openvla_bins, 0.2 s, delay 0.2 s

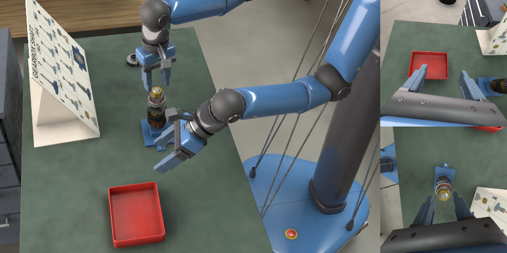R -92 -120 1433, -3 69 72, -86 36 -37, 44. L -71 69 1270, -69 52 51, -3 -72 69, 74. Base. Camera 1155, 3 -69 -72

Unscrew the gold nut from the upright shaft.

128 133 134 126 179 180 120 128 128 128 128 128 128 201 128 128 128
